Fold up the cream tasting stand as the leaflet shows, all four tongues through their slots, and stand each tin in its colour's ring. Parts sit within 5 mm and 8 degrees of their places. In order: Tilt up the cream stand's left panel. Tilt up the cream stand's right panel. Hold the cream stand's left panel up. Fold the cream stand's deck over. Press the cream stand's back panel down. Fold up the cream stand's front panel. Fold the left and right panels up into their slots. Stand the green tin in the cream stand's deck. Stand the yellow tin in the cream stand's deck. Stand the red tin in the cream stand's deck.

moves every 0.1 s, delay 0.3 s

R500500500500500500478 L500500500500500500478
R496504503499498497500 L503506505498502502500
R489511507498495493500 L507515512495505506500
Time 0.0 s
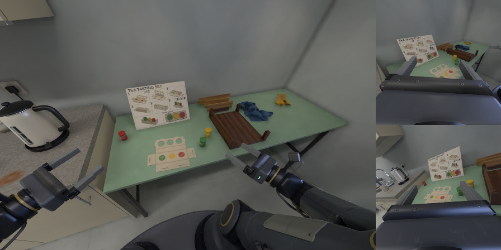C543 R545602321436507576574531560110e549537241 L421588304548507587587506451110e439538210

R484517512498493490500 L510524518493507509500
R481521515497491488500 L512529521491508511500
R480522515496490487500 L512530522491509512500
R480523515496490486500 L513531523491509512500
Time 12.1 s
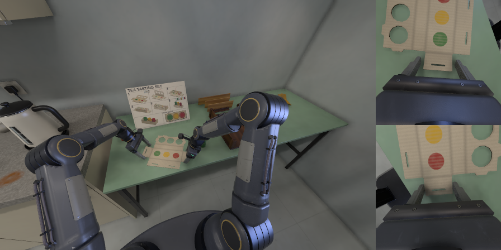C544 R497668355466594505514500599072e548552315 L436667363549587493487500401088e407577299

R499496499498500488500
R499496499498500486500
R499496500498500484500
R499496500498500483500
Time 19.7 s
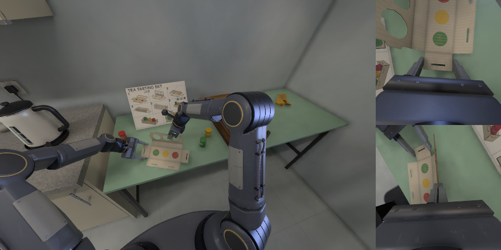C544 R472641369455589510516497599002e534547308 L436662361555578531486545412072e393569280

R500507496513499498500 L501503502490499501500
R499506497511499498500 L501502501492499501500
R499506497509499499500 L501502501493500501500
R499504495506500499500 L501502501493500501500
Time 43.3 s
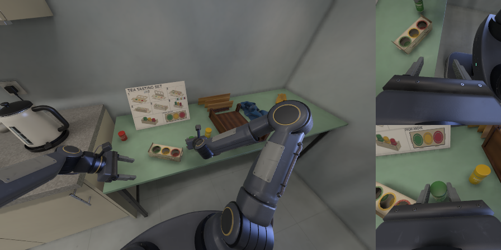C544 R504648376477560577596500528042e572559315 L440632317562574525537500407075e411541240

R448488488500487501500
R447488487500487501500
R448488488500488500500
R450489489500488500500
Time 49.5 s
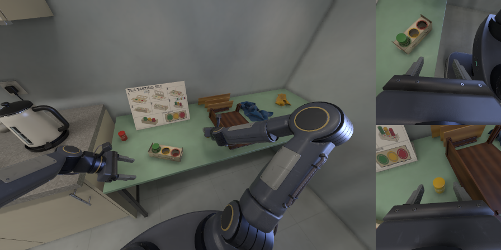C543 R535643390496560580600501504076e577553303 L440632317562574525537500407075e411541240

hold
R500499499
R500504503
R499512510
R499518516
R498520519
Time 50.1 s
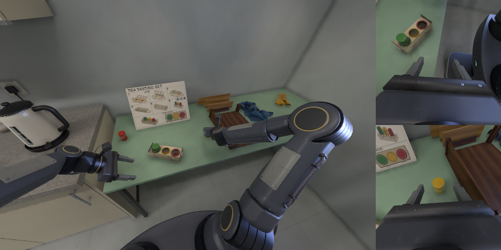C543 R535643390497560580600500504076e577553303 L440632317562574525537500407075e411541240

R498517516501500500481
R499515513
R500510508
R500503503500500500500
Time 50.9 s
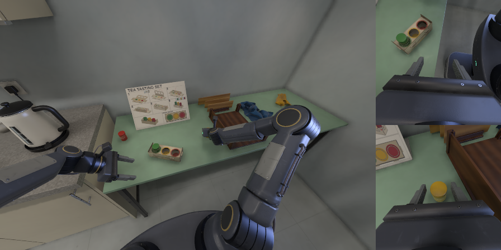C544 R535655400497559580600500504057e579565316 L440632317562574525537500407075e411541240

hold
hold
hold
R500499499500500500492
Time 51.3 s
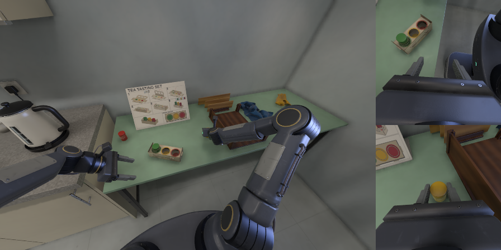C544 R535655400497559580600500504042e579565316 L440632317562574525537500407075e411541240

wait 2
R498483498
R493469495500498500500
R478470487500494500500
R463479479500491500500
R456486476500489500500
R454490475500488500500
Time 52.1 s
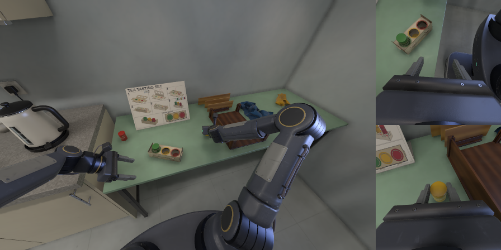C544 R533648400496560580600500505041e577560312 L440632317562574525537500407075e411541240

R453491473500488500500e493498501
R454492474500488500500e492499503
R455492474500488500500
R452491473500488500500
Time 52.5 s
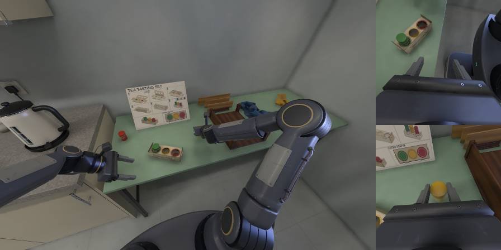C543 R515641390483560579598500521041e573555309 L440632317562574525537500407075e411541240

R454491474500488500500
R453492473500487500500
R454491473500488501500
R456493474500489501500
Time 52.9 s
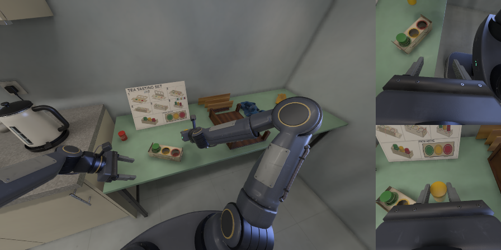C543 R495638379470560574593500537041e568553310 L440632317562574525537500407075e411541240

R459501476500489500500
R465511479500490500500
R480520487
R494523495
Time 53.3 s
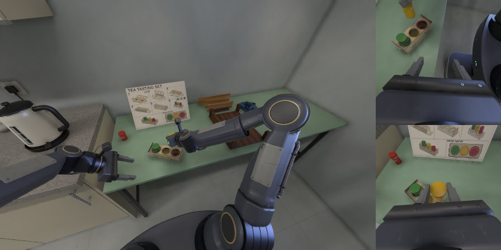C543 R474634368457560568584500554041e561553313 L440632317562574525537500407075e411541240

R500514499
R501504499
hold
hold
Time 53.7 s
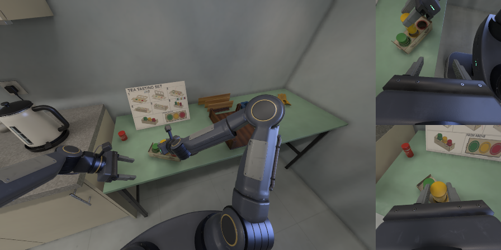C544 R464642362451560564579500561041e555560322 L440632317562574525537500407075e411541240

hold
R501499500
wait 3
R502505500
R502511501
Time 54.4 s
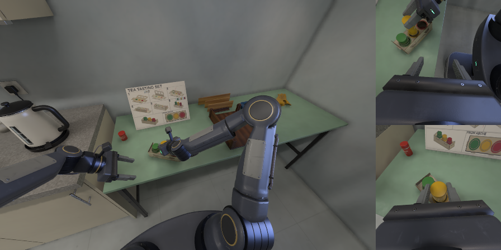C543 R464643362451560564579500561041e555560323 L440632317562574525537500407075e411541240

R502517501
R501518500
R501517499
R500514499
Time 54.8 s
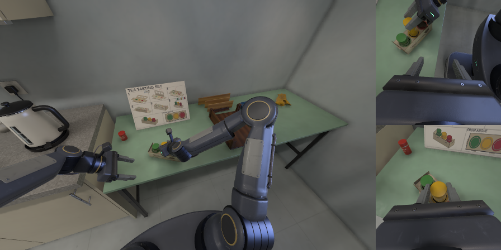C543 R465647362451560564579500561041e555562325 L440632317562574525537500407075e411541240

R500508499
hold
hold
R501500499500500500512
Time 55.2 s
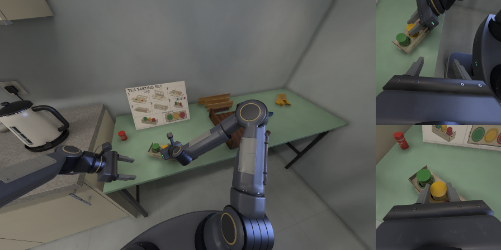C544 R465654362451560564579500561041e554569331 L440632317562574525537500407075e411541240

hold
hold
hold
hold
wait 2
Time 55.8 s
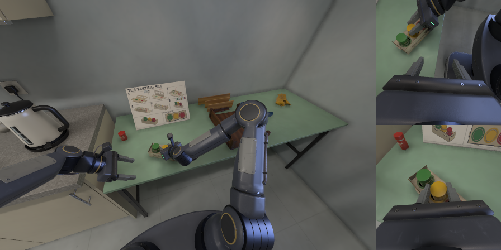C543 R465654362451559564579500561046e554570331 L440632317562574525537500407075e411541240

hold
R501486497
R498475497500499500522
R483477502500498500500
R466487510500497500500
R456494514501496500500
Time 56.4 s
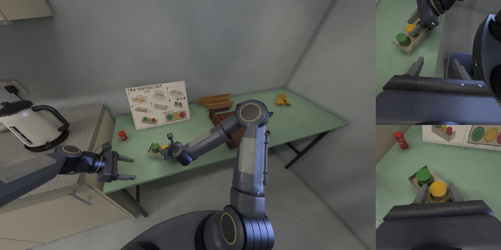C544 R465652362451559564579500561053e554568330 L440632316562574525537500407075e411541240

R452496515501495500500
R452497515500495501500
R453496516501496501500
R452497516501496501500e466516508
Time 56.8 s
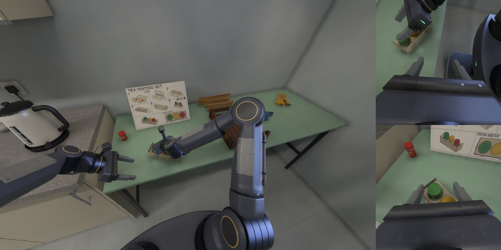C543 R452646366448559562577500564075e547565329 L440632317562574525537500407075e411541240

R451497516501496501500e465517507
R452497517501496500500e464517504
R452496516501495500500
R453496516500495501500
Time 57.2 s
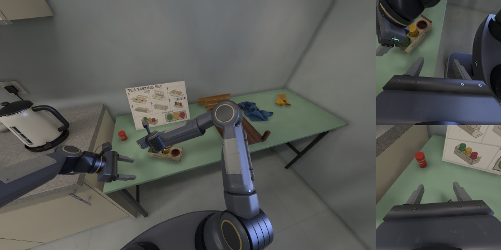C543 R431645373444559558572500569075e532571333 L440632317562574525537500407075e411541240

R455496515500496501500
R463497513501497501500
R473498509501498501500
R486499505
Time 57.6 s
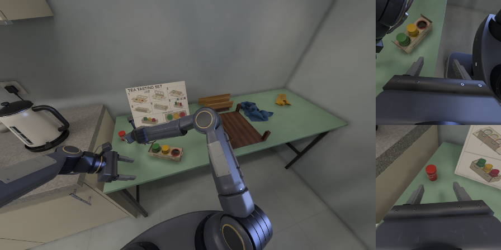C544 R410644381440558555567500574075e516579334 L440632316562574525537500407075e411541240

hold
hold
hold
hold
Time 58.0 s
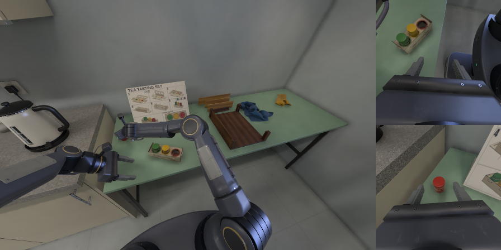C544 R397643385438558553565500576075e506586333 L440632316562574525537500407075e411541240

R495507505
R488515510
R485520512500499500500
R485519512500499500481
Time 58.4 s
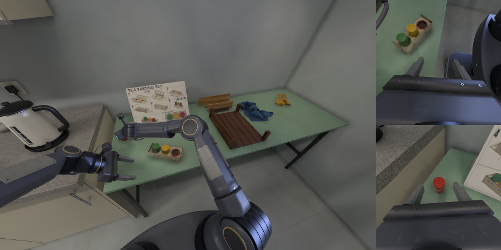C544 R397643385438557553565500576075e506586333 L440632316562574525537500407075e411541240

R488516511
R491511508
R496506504
hold
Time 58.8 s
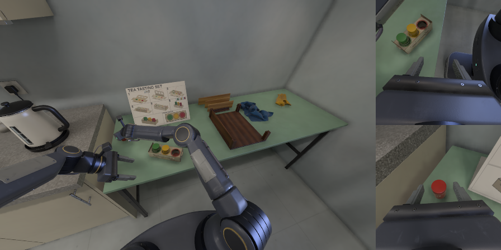C544 R390652391437558552564500577075e499597333 L440632316562574525537500407075e411541240

hold
hold
R501499499501500500470
hold
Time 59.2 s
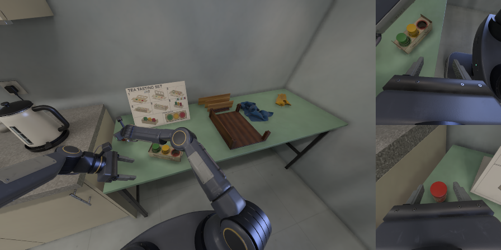C544 R388655393437558553564500577072e496602333 L440632316562574525537500407075e411541240

hold
hold
hold
R503483499500501500492
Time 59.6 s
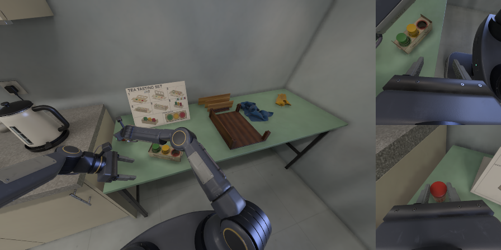C544 R388655392437557553564500577042e496602333 L440632316562574525537500407075e411541240

R507469497
R522469491500502500500
R538479486500503500500
R547488484499504500500
R550493482499505500500
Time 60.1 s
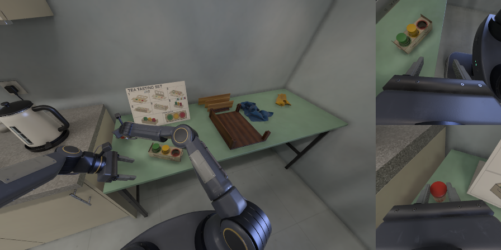C544 R390647391438557554565499576041e497598333 L440632316562574525537500407075e412541240

R550494482500505500500
R549494482500504500500
R549494483499504500500
R548494483499505500500
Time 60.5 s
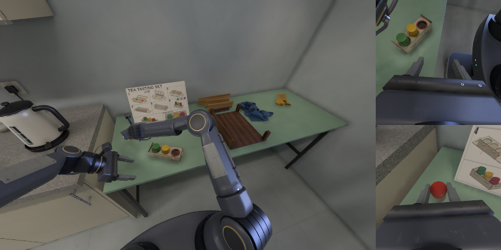C544 R407642385441557557569500572041e513580333 L440632316562574525537500407075e411541240

R549494482500505499500e537482493
R549494482500505499500e536483491
R549494482500505500500
R549494482500504500500
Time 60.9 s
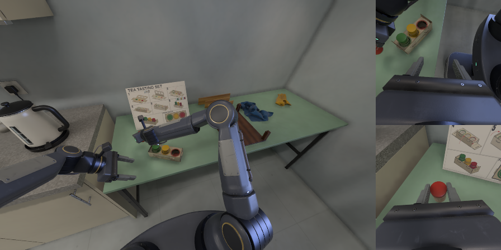C544 R428639378445557561574500567041e529568330 L440632316562574525537500407075e411541240

R549494483500504500500
R549493482500505500500
R548494482499505500500
R547496483499505500500
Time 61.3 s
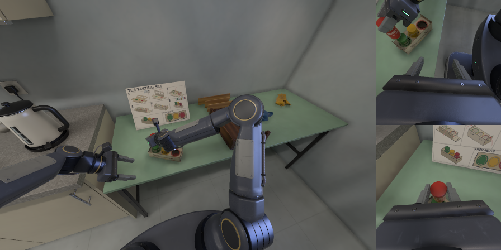C544 R452636369450557565579500562041e544560325 L440632317562574525537500407075e411541240

R544504484500504500500
R536514486500503499500
R520521493
R507523498500501500500
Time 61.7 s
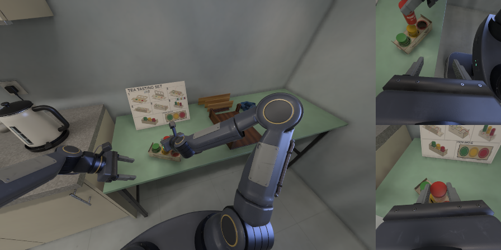C543 R472634362454557568583500556041e558552313 L440632317562574525537500407075e411541240

R501515499
hold
hold
R500499499
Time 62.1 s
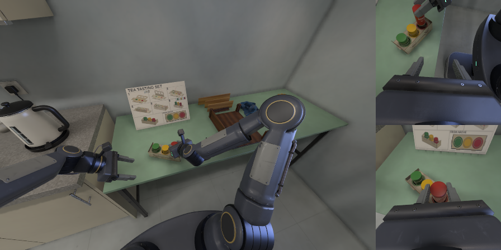C544 R479643359456558569584500554041e562555315 L440632317562574525537500407075e411541240

hold
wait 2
R500505500
R500512501
R500516501
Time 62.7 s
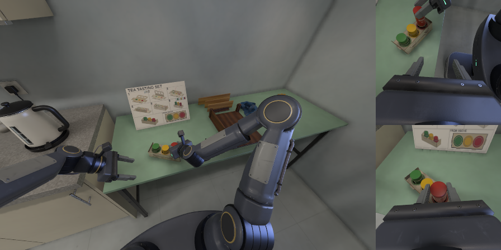C543 R479644359456557569584500554041e562556316 L440632317562574525537500407075e411541240

R501517500
R501517499
R500515499
R500508499
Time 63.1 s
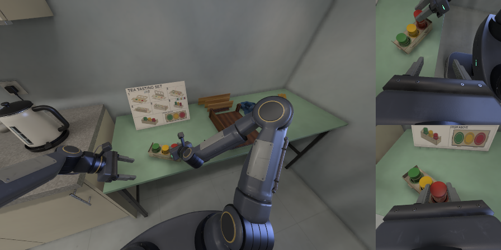C543 R479648360456557569584500554041e561560321 L440632317562574525537500407075e411541240

hold
R501500499
hold
R501500500500500500512
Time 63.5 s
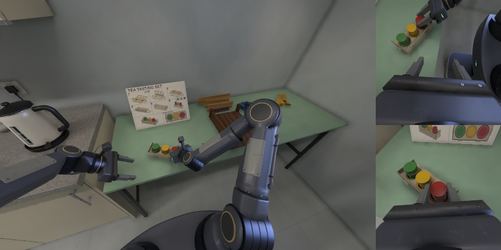C544 R479654360456557569584500554041e560566326 L440632317562574525537500407075e411541240

hold
hold
R500500499
hold
hold
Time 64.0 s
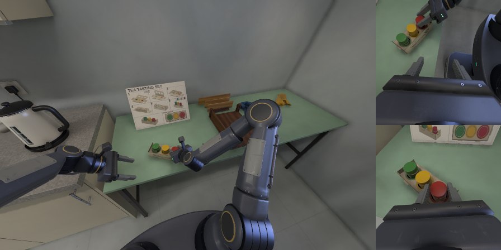C543 R479654360456557569584500554052e561566327 L440632317562574525537500407075e411541240

hold
R503486497
R505474497500498500522
R508471503500493500500
R512474511500489500500
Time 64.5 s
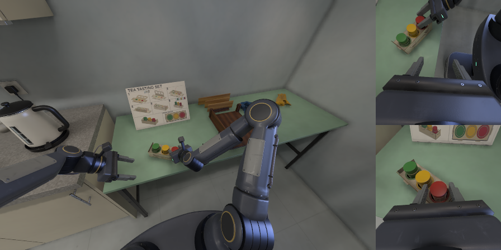C543 R479654360456557569584500554053e560566327 L440632317562574525537500407075e411541240

R514476517500486500500
R515477519500483500500
R515479519500483500500
R515480518500484500500
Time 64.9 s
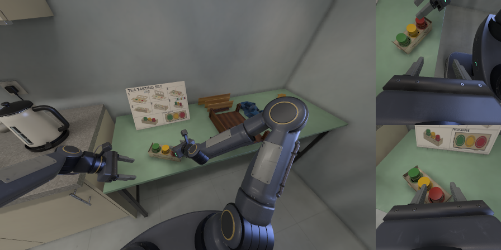C543 R482645361451557566581500559060e568556313 L440632317562574525537500407075e411541240

R512483514500487500500
R509487510500490500500
R504492505500494500500
hold
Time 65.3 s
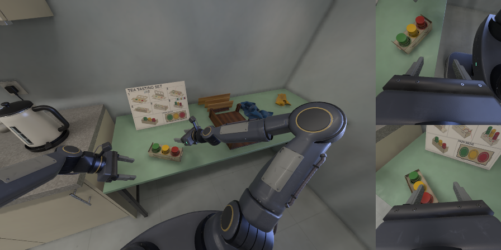C543 R488635369437557553564500577075e578554304 L440632317562574525537500407075e411541240

R500499499
hold
hold
hold
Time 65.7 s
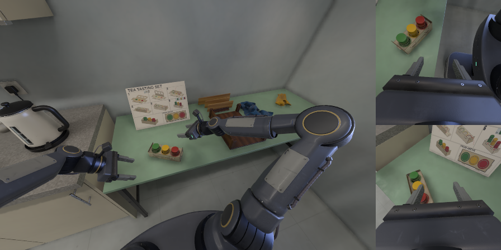C543 R492630373431558544554500584075e581555302 L440632317562574525537500407075e411541240

hold
hold
hold
hold
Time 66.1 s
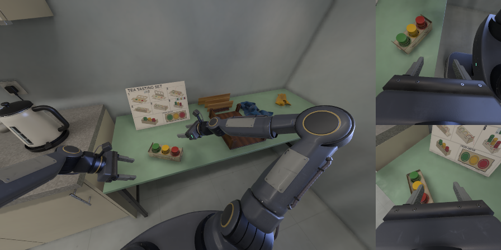C543 R492631373431558544554500584075e582555302 L440632317562574525537500407075e411541240

hold
hold
hold
hold
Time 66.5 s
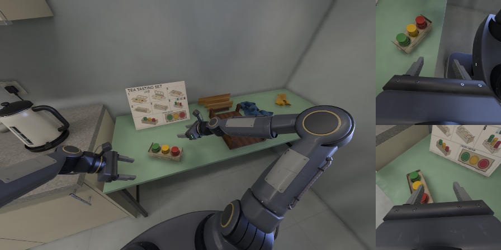C543 R492631373431558544554500584075e582555303 L440632317562574525537500407075e411541240

done
